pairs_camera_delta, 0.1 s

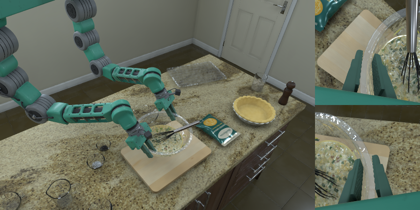R -19 215 1015, 51 78 37, -44 61 -66, 20. L 89 71 1191, 47 82 31, -43 53 -73, 20. Base. Camera 994, 3 -76 -65

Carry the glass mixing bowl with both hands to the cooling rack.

R: position x=+4 y=-7 z=-5 rotation rx=-1.3 ry=-0.1 rz=-0.4 grip=-20 | L: position x=+3 y=-8 z=-8 rotation rx=+0.9 ry=+0.8 rz=-1.0 grip=-20 | base forward=+1 left=+34 turn_left=+0.8
